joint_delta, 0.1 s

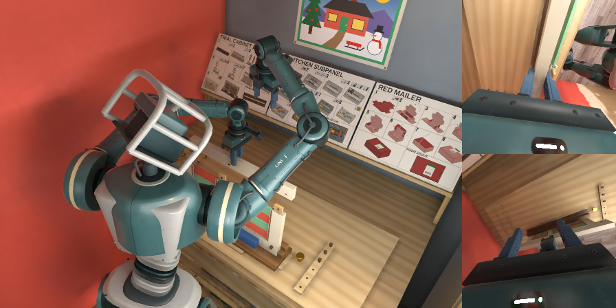R joints 134 37 -97 78 112 -107 -104, 483 -221 524, 23 -1 -97, -54 -83 -12, 69. L joints 109 -12 -88 73 108 -93 -29, 375 -154 321, 0 0 -100, -91 41 0, 20. Torso joints 430. Base. Camera -657 -390 1154, 77 19 -61, 26 -96 3

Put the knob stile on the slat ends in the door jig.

R500500500501500500500500 L502521508563505504545480 B500500500
